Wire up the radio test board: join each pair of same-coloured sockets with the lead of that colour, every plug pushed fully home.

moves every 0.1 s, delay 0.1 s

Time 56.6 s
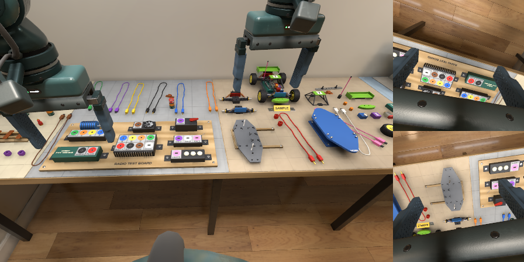C542 R535549336500600500401500488110e598507298 L447562310500600500401500488110e382522274 E493542

hold
B502501500
B505505499
B511510498
B517515497
B522520496
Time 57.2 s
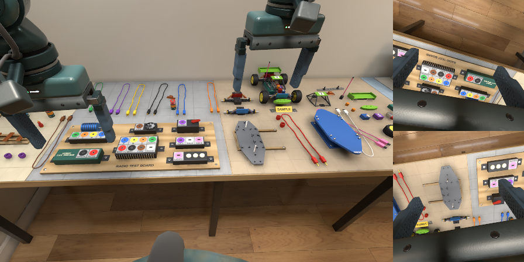C542 R535549336500600500401500488110e597507298 L447561310500600500401500488110e382522274 E493542

B526524495
B530527494
B534530493
B537532493
B539534493
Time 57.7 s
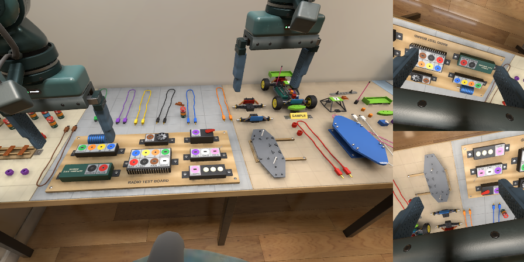C542 R535549336500600500401500488110e599507296 L447561310500600500401500488110e384522272 E493542

B540535492
B540536492
B540536493
B539535493
B537533493
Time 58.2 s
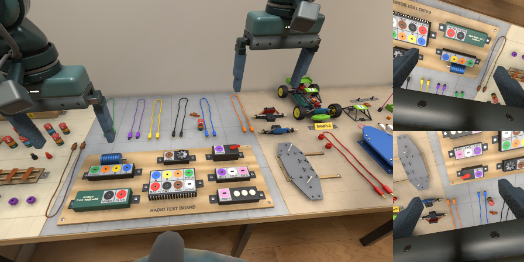C542 R535549336500600500401500488110e600507296 L447562310500600500401500488110e384522271 E493542

B535531493
B532529494
B528525494
B524521495
B519517496
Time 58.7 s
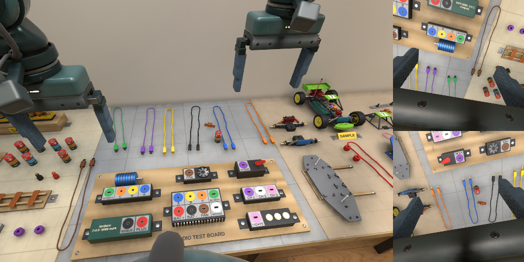C543 R535549336500600500401500488110e599507296 L447562310500600500401500488110e384522272 E493543

B515513498
B509508499
hold
hold
hold
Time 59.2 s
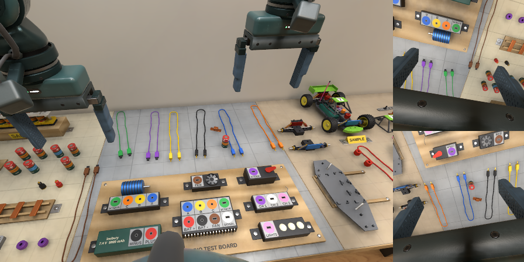C543 R535549336500600500401500488110e598507298 L447562310500600500401500488110e382522274 E493543

hold
hold
R490503495497505507460 L511501497497496493460
R478505490494510515460 L524502494494490486460
R465504487490515521460 L535499492490484479460
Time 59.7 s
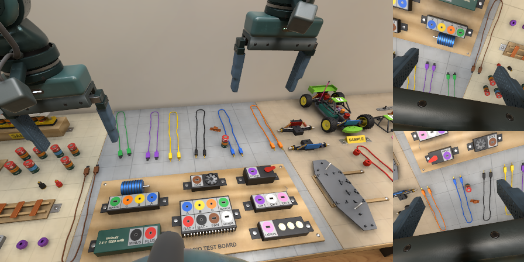C542 R532550335492600497401492493101e598508298 L450562309507600497402506484106e382523274 E493542

R455501484485520526460 L542494490487479474460
R453495484481523528460e509515500 L542488491484476472460
R457488486480524527460 L540483494482475473460
R461481490478524525460 L537477498481475474460
R465477494476523523465 L533473502480476475461e496507495
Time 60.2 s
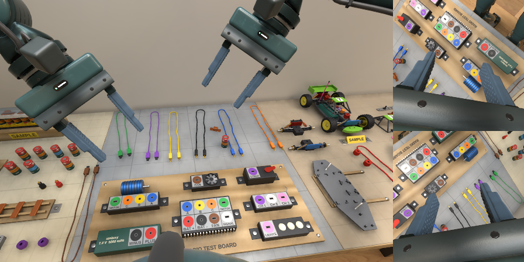C542 R509548327444581482421454540056e602516298 L472556305555582484429536440061e380530273 E493542

R469474499474523522500 L528470507478476476500
R474473502473523521500 L524469511477476477500
R479471507472523520500e507509497 L520467514476477478500
R483471511472521518500e506506497 L514467518475478479500
R487472515471520518500e506507497 L509467522474478479500
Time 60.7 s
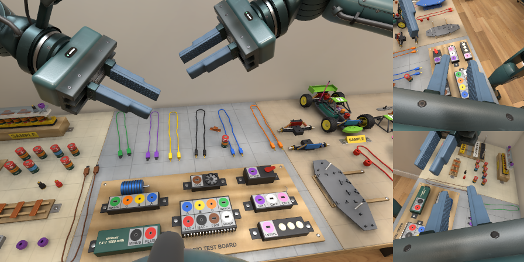C542 R494533328410541483467465588026e605522298 L486539310590543490479521404026e378534271 E493542

R491473519470520517500 L505469526474478479500
R496475522469520517500 L500471529473479479500
R500477525468519517500 L495473531472479479500
R504481528468518516500 L491476533472480480500
R507484530468518516500 L487480535472481480500
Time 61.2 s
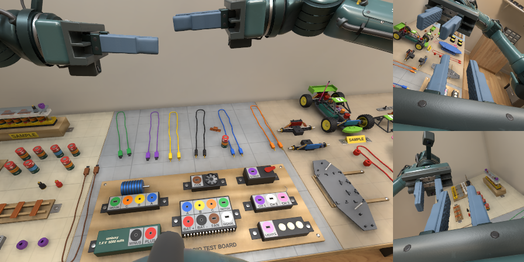C542 R492519340400506506507519598026e608526297 L486523325598507517518469407026e376537268 E493542

R509489531468517516500 L483485535472481480500
R512493532467516516500 L479488536471481479500
R515498532467516515500 L477493535472482479500
R518502533467517515500 L474498535471482479500
R519507531468516516500 L472503533472482479500
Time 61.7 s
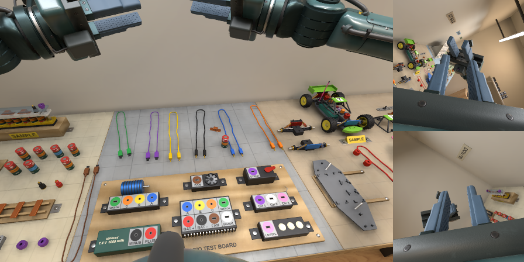C542 R498515358408491539519576562026e610528295 L476516345585490551522418447026e375535266 E493542

R521512530467516516500 L469508532471482479500
R522516528467516515500 L469514529471482479500
R523520525468517515500 L468518526472482479500
R525525522468518515500 L467523522472482479500
R526530520467518515500 L467527519472482479500
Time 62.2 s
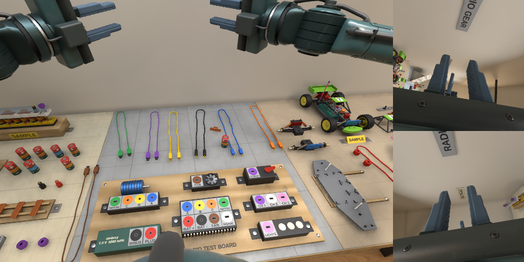C542 R510523373428500569501600500026e611528293 L458523362559498581492400503026e374527262 E493542

R526532515467518515500 L468531514472481480500e500492497
R525535510468518514500 L469535509472481480500e501493498
R525539505468519514500 L471538503471480480500e501493498
R525541501468520513500 L472540499471479480500e501494499
R525541495468521512500 L474542492471479481500
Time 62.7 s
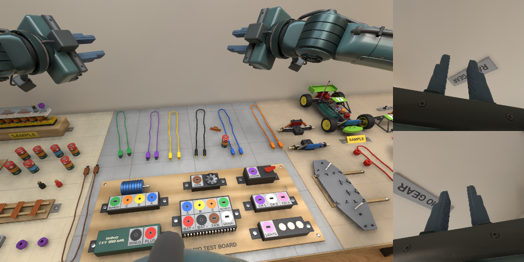C542 R525543379451531581464578448026e613528292 L441542367531529591448425541026e374522260 E493542

R524542489469522511500 L476542486472479483500
R524542483469522510500 L479542480471479484500
R524540477468523509500 L481542475471478484500
R522538471468523507500 L483540468471477486500e500496498
R521536466468524505500 L486538462470477488500
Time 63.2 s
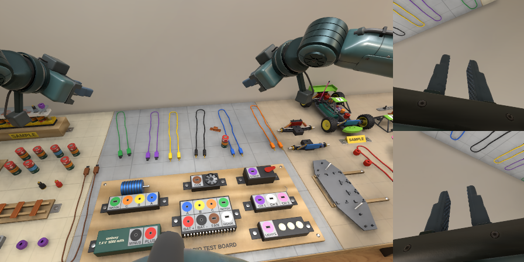C542 R538566370473570566427530439026e614530291 L428565357511569572413472540026e373522260 E493542

R521533460468525503500 L489533456469477490500
R520529455468524501500 L491530451468476491500
R520522450469524498500 L493524446468477494500
R520516448470523495500e499495500 L495517445468479496500e502496502
R516509455475519494500 L497509452473483498500e502494501
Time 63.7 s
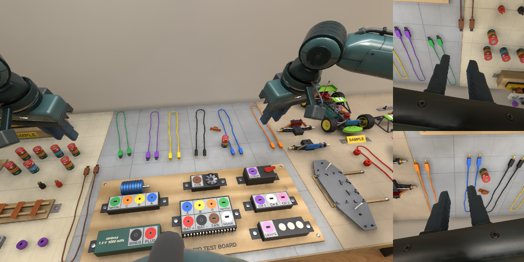C542 R549581345493597522404499471026e614530291 L423581330502597524400501504026e373521259 E493542

R511504468482513495500 L498504465481488500500
R506501483490507497500 L499502482490494501500
L500500495496498500500
hold
hold
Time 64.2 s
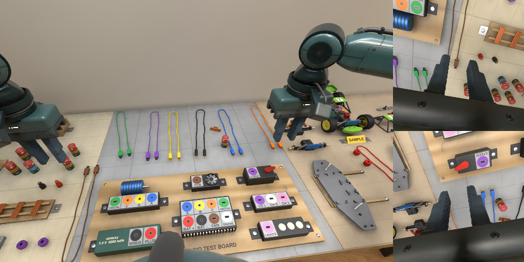C542 R553583333500600500401500488026e614529291 L422583317500600499401500488026e374520259 E493542

E501500
E512501
E526502
E531502
E523502
hold
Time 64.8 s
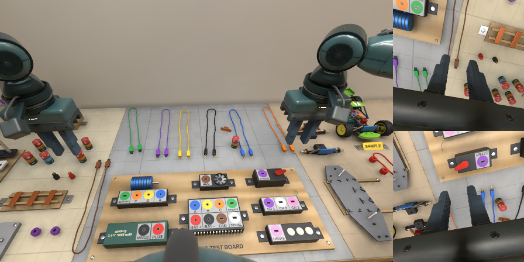C543 R561583329500600500400500496026e619529281 L429583324500600500400500496026e377520269 E498543

hold
hold
hold
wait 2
R484506505500500500493 L508501504495495498500
R468512512 L516502507489490496500
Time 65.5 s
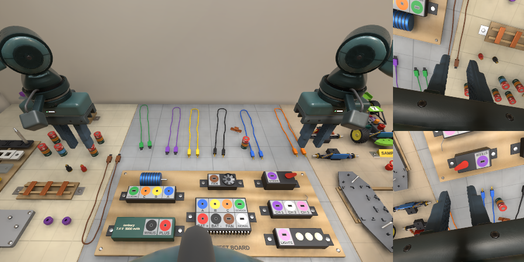C543 R566583326500600500400500500026e621529276 L433583327500600500400500500026e379520275 E500543

R459515517 L519503509487488496500
R455516517 L520502509488488496500
R454516517e464501533 L520501509488488496500
R452516518e460502532 L520502509487488495500
R452516519e459506529 L520502509487488495500
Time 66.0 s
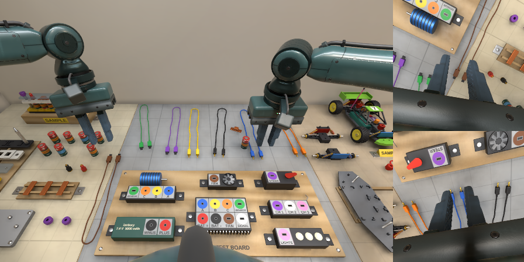C543 R541591336501600500400501500019e605530294 L445584332511596476403505476026e388520287 E500543

R453516518e458507525 L519501510488488495500
R453516517 L520501510488488496500
R453516518 L520501509488488496500
R453516518 L520500509487488495500e519507515
R454517518 L520500510488489495500
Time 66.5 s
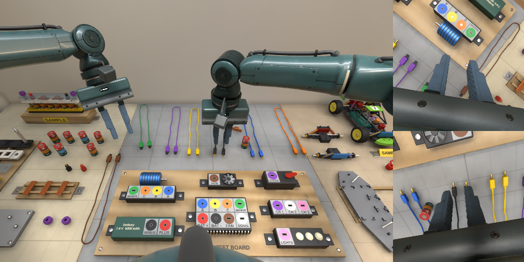C543 R515600346501600499400501500019e581534307 L456584336527587458412504453026e398524297 E500543

R456518517 L519501510489489496500
R459519515 L517501509489490496500
R470518511501499501500 L510500505493494498500
R483515507e478506500
R493508504e489503500
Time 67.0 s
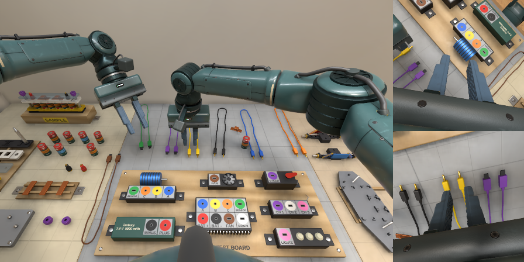C543 R494610354500600500400500500019e555542311 L464584341539576449421499439026e408529303 E500543

R498502502e497500500
hold
hold
hold
hold
R501508496
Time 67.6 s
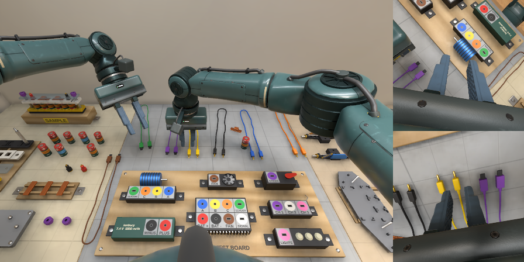C543 R493612354500600500400500500019e553543311 L464585341539577449421500439026e407529303 E500543

R501516492500501500500
R501519492
R501518495
R501515497
R500511499
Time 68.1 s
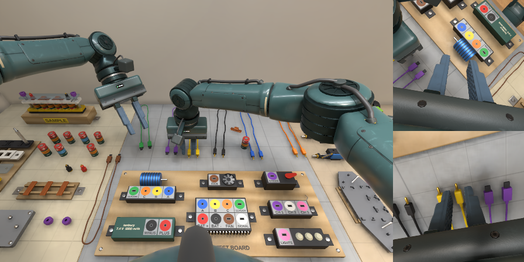C543 R494620351500600500400500500019e554547311 L464585341539577449421500439026e407529303 E500543

R500506500
R500503500
hold
hold
R500500500500500500481
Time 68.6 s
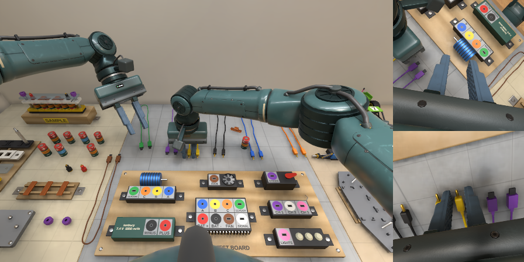C543 R494623351500600500400500501019e554549311 L464585341539577449421500439026e407529303 E500543

hold
hold
hold
hold
hold
R499488500503498501500
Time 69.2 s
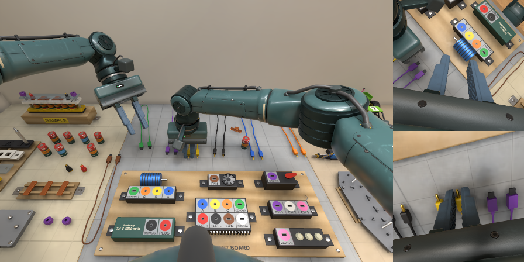C543 R494623351500600500400500501010e554549311 L464585341539577449421500439026e407529303 E500543

R498477500506495502500 L498500501
R497476499510492503500 L488500502
R496482499513490504500 L477500505
R495486500514490505500 L471501511
R495487500514490506500e518486500 L474501515
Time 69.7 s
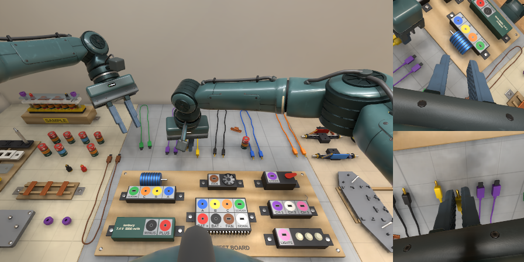C543 R492613351493598517401496487010e561543311 L457585342539576449421500439026e406530302 E500543

R496488499514489505500e518488499 L501500514
R495487499514489505500e516493498 L531500510500500500500
R495488499515489505500e517493497 L546500508
R495488499515489505500 L547500507e532500511
R495488498514489505500 L544499505
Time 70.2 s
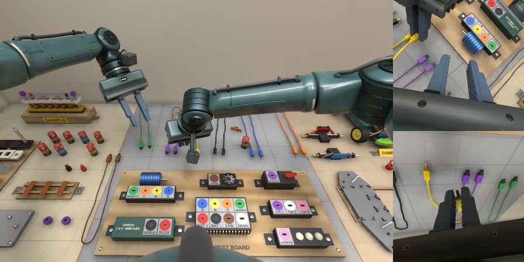C543 R489605350478589541407493465010e570536310 L467584349539576449421500439026e415532307 E500543

R495488498514489505500 L539499505
R494489498514490505500 L530501504
R494488498515490505500 L522501503
R494488498515489505500 L511500501
R495489498513490505500
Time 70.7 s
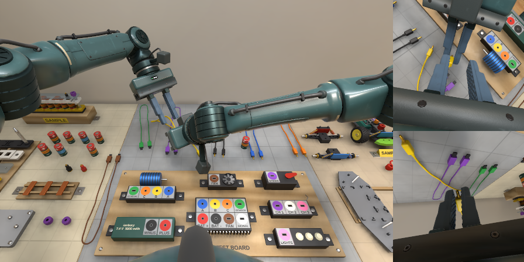C543 R486599349460572557416497445010e578537308 L484585350539576449421500439026e430533311 E500543

R497493498508494503500 L500500500
hold
hold
R500501501500500500500
hold
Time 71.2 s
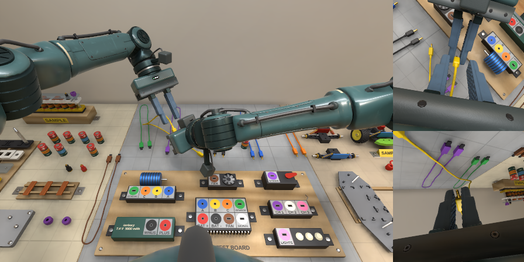C543 R485597348453565561421500439010e582539307 L484585350539576449421500439026e430533311 E500543

R500500500
L500505500
L500515500
L502520499
L503518497
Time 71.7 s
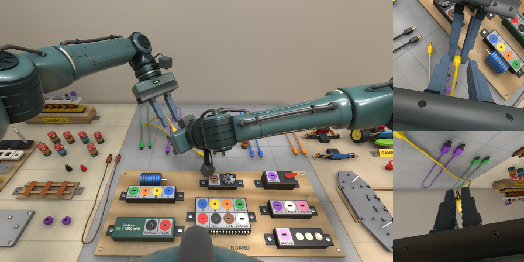C543 R485597349453565561421500439010e582539307 L484589350539576449421500439026e430535311 E500543

L503512496
L501506498
hold
hold
L501500500500500500474
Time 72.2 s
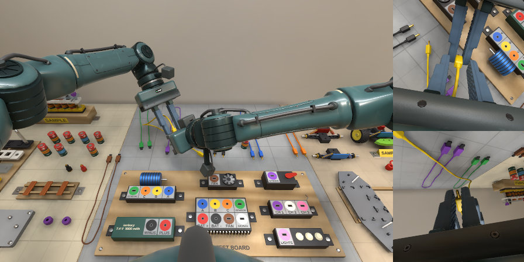C543 R485597349453565561421500439010e582539307 L485593349539576449421500439026e430538311 E500543

hold
L500500500
hold
hold
hold
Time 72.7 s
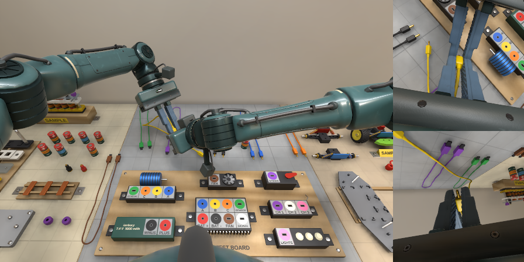C543 R485597349453565561421500439010e582539307 L485593349539576449421500439010e430538311 E500543

hold
hold
R500500500500500500513
hold
hold
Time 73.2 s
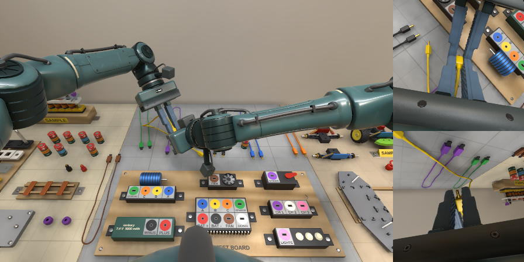C543 R485597349453565561421500439016e582539307 L485593349539576449421500439010e430538311 E500543

hold
hold
hold
R508499494497500498500 L491497506503503501500
R515498489494501496500 L482495513507506503500
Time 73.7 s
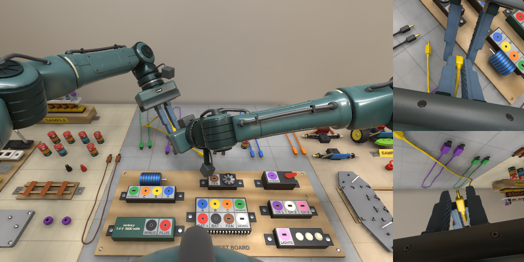C543 R486597348454565560421500439023e582539307 L485593350539577449420500439010e430538311 E500543

R517501491490501493500 L478497513510509504500
R515505496487502490500 L478501511512512504500
R513506500486502489500e491477501 L478502509514513505500
R512507500485502490496e488482502 L480502508514513505500
R512507501485502490500e489488502 L480502507513513505500
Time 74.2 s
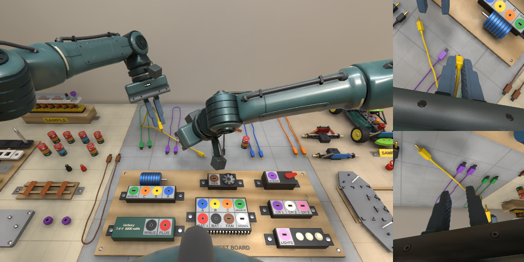C543 R494598345467583545419500441023e582530306 L473592356524589461410505457010e428534310 E500543

R511507501485502490500 L481503507513513505500
R511506501485502490500 L481503507514513505500
R510505501486502490500 L481502507514512504500
R510506501486502490500 L482502507513512504500
R511507502485502489500 L482502507513513505500
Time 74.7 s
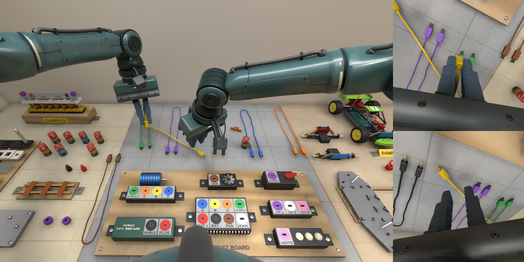C543 R500602346485597521417499445019e575527308 L462594360508598481402505482010e419527307 E500543

R511506502485502490500 L483502507513513505500
R510505501487502491500 L484502506512511504500
R506502500493502494500 L491501504507506502500
R501500500498501498500
L500500500
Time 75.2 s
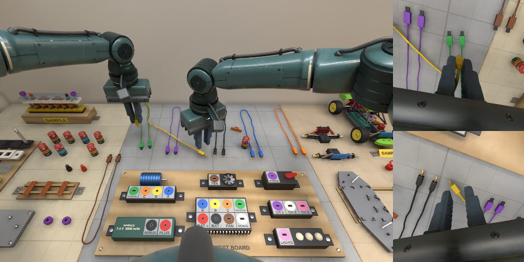C543 R505604347500600500415500448019e567530310 L455595363500600500400500500010e411524304 E500543

L500500500
R500501500
hold
hold
hold
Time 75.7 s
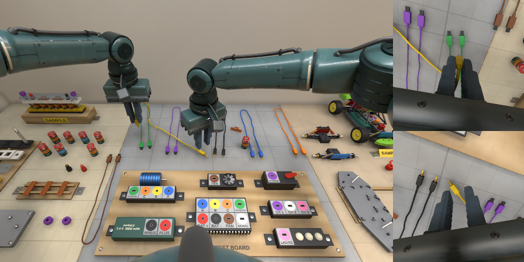C543 R504604347500600500415500448019e567530310 L455595363500600499400500500010e411524304 E500543

hold
hold
R502508504500493500500
R503518507500486500500
R503522508500484500500e495513502
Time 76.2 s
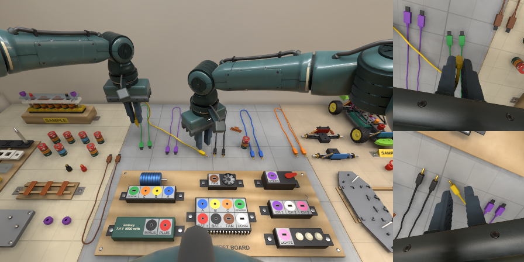C543 R505607348500600500419500442019e567531310 L455595363500600499400500500010e411524304 E500543

R503522508500484500500e496512501
R504523507500485500500e496512501
R503525506500487500500
R502521504500492500500
R500515501
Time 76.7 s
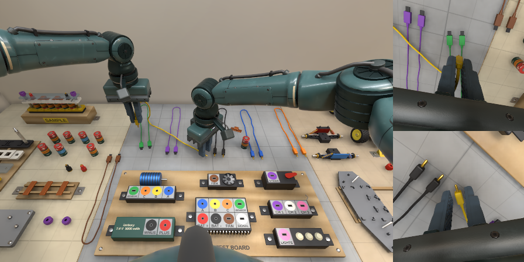C543 R507620351500600500437500422019e564539311 L455595363500600499400500500010e411524304 E500543

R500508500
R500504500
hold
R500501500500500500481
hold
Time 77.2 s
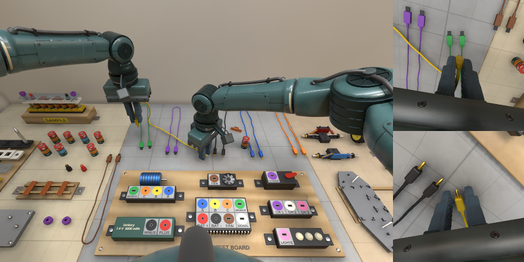C543 R507623352500600500438500421019e564542311 L455595363500600499400500500010e411524304 E500543

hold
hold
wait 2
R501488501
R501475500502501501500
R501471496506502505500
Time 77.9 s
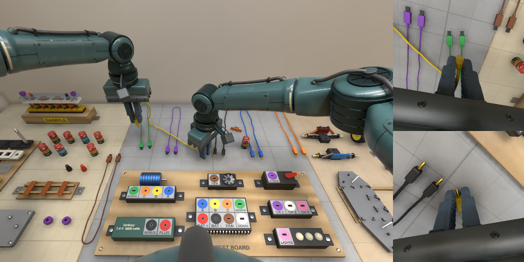C543 R507621352500600500438500421010e564541311 L455595363500600499400500500010e411524304 E500543

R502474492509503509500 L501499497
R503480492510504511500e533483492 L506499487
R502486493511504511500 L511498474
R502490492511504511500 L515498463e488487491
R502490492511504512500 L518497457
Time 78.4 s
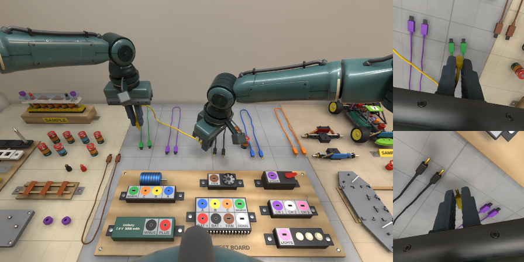C543 R508608348485597517433503425010e580531307 L457594357500600500400500500010e408522302 E500543

R502490493511504512500 L519497455
R502490493511505512500 L519498453
R502491493511505512500 L519498454e497489494
R502491493512504512500 L520501455e502489497
R502490493512504511500 L518507458
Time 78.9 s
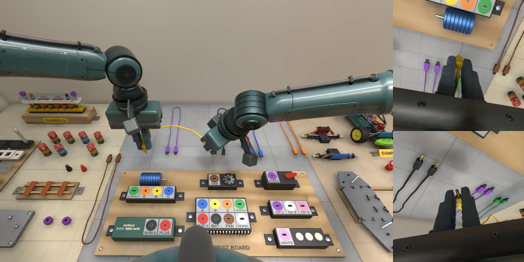C543 R509603344466586539427502432010e595531301 L467593332500600500400500500010e404516298 E500543

R502490493511504511500 L515513464
R503490494511504511500 L510517476
R503490494511504511500 L505517488
R501494496507502507500 L502511495
R500498499
